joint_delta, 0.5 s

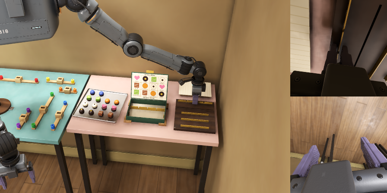R joints 29 -8 -11 66 -10 -96 24, 575 -96 122, 0 0 -100, 0 -100 0, 94. L joints 14 40 68 30 -1 -72 -6, 209 807 26, 0 0 -100, 91 -40 0, 12. Torso joints 582. Base. Camera 1431 151 1131, -75 23 -62, 29 96 0

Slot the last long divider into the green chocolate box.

L487473509578498450501488
